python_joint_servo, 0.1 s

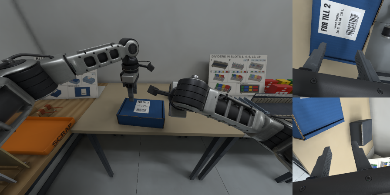R joints 69 27 -62 127 30 -111 -15, 470 -91 157, 77 -5 -64, 64 -5 77, 40. L joints 98 18 -85 70 94 -99 -43, 531 86 148, 2 -1 -100, -100 8 -2, 58. Torso joints 269. Base. Camera 129 4 402, 83 4 -55, 5 -100 0
right.servo_j([1.196, 0.479, -1.090, 2.214, 0.516, -1.938, -0.264])
right.gripper.move(0.040)
left.servo_j([1.713, 0.323, -1.484, 1.214, 1.639, -1.723, -0.745])
left.gripper.move(0.058)
torso.move(0.269)
base.move(0.000, 0.000, 0.000)

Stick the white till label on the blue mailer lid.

right.servo_j([1.195, 0.478, -1.091, 2.214, 0.514, -1.938, -0.263])
left.servo_j([1.752, 0.451, -1.495, 1.293, 1.681, -1.757, -0.790])
